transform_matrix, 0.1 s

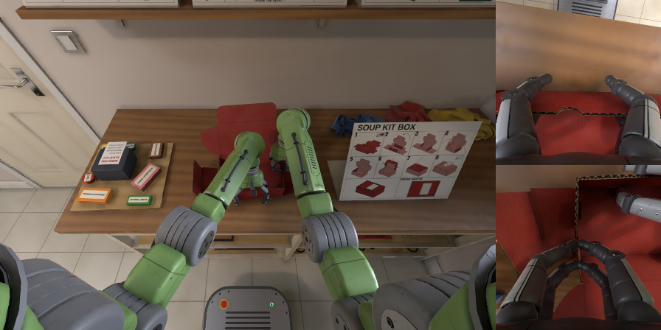R 567 -124 81, 12 1 -99, -10 100 0, 0, tips 19 -6 147, 18 6 147, -18 4 145, -18 -5 145. L 456 -9 22, -21 -2 -98, -11 99 0, 79, tips 19 48 147, 18 -47 147, -18 -48 146, -18 47 146. Base. Head 0 55. Camera 96 1 750, 58 0 -82, 0 -100 0
right matrix: -0.988 -0.099 0.121 0.567 -0.098 0.995 0.011 -0.124 -0.122 -0.001 -0.993 0.081; gripper: 0.000; thumb: 0.019 -0.006 0.147; index: 0.018 0.006 0.147; middle: -0.018 0.004 0.145; ring: -0.018 -0.005 0.145
left matrix: -0.971 -0.111 -0.211 0.456 -0.109 0.994 -0.021 -0.009 0.212 0.002 -0.977 0.022; gripper: 0.079; thumb: 0.019 0.048 0.147; index: 0.018 -0.047 0.147; middle: -0.018 -0.048 0.146; ring: -0.018 0.047 0.146
base: 0.000 0.000 0.000
head: 0.000 0.961

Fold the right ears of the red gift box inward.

right matrix: -0.987 -0.099 0.124 0.558 -0.097 0.995 0.018 -0.124 -0.125 0.006 -0.992 0.062; thumb: 0.019 -0.002 0.145; index: 0.018 0.000 0.145; middle: -0.018 0.002 0.144; ring: -0.018 -0.003 0.144
left matrix: -0.964 -0.112 -0.241 0.453 -0.108 0.994 -0.032 -0.009 0.243 -0.005 -0.970 0.009; index: 0.018 -0.046 0.147; middle: -0.018 -0.052 0.147; ring: -0.018 0.039 0.148
